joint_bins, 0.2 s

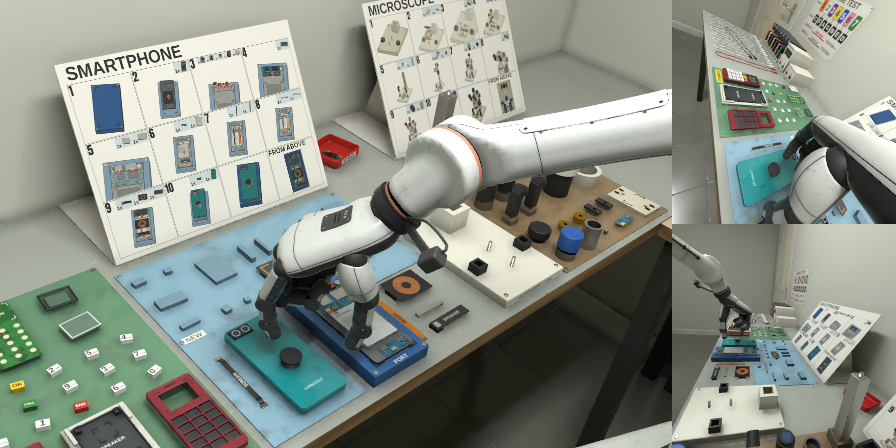R joints -52 0 117 6 33 -30, 358 460 70, -1 -1 -100, 45 89 -2, 53, tips 21 15 177, 21 116 178, 9 62 104, -14 57 93, -30 56 84. Torso joints 292. Base. Camera -299 764 740, 74 -36 -57, -36 -93 11

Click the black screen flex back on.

115 135 121 77 124 206 101 128 127 127 128 131 128 128 128 128 129 128 129 128 128 128 128 128 128 128
